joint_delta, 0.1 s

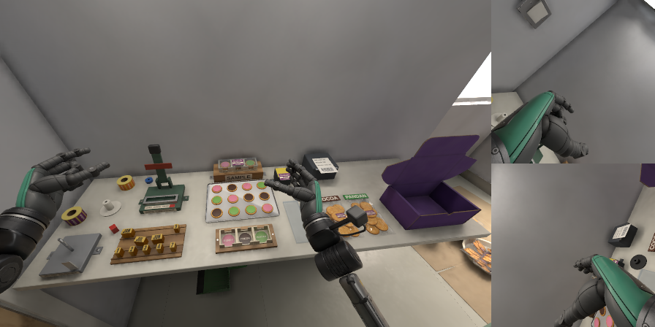R joints -22 14 -9 132 -36 -14 144, 455 -142 274, 71 68 17, 70 -71 -9, 96, tips 15 -12 123, 21 106 124, 4 106 125, -13 107 122, -28 104 102. L joints -23 27 20 138 25 -21 99, 460 287 350, 75 -66 4, -66 -75 -6, 45, tips 15 -4 125, 15 -83 126, 6 -44 75, -10 -40 66, -22 -39 59. Torso joints 326. Base. Camera 108 -9 594, 77 -9 -63, -11 -99 1

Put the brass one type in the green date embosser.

L442637542467581536486489t500492499i500511499m500500500r500500500l500500500 B500500500
